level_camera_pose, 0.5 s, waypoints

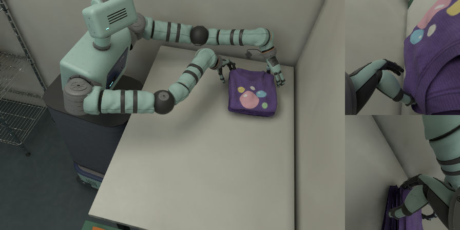R 261 964 991, 41 89 -19, 62 -12 78, 61, tips 12 3 105, 18 76 106, 3 76 105. L 466 951 954, 27 96 3, -40 8 91, 68, tips 12 1 104, 18 -79 105, 3 -79 105. Base. Camera 1018, 0 79 62, 100 0 0
R565741498541589481562488578061t500500500i500500500m500500500 L616738489527596503460508591068t500500500i500500500m500500500 B500500500

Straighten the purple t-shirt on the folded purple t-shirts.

R566739497540590482559490580051t500508500i500494500m500496500 L615736489530596501465510593054t500489500i500507500m500505500
